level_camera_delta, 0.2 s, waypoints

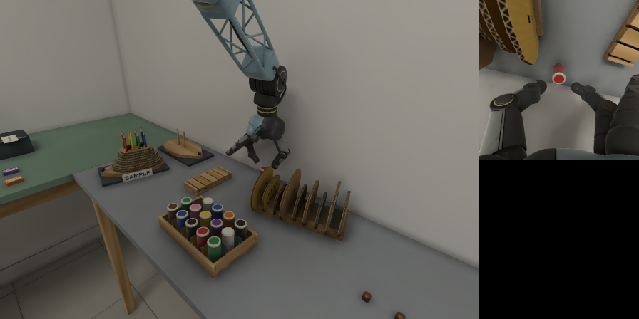R 95 391 763, 5 99 15, -87 -3 49, 46, tips 0 -36 176, 30 125 157, 0 33 178, -30 125 157. Base. Camera 477, 1 45 89, 100 -2 0

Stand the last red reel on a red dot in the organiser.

R500506499500500500499t500500500i500500500m500499500r500500500 B500500500
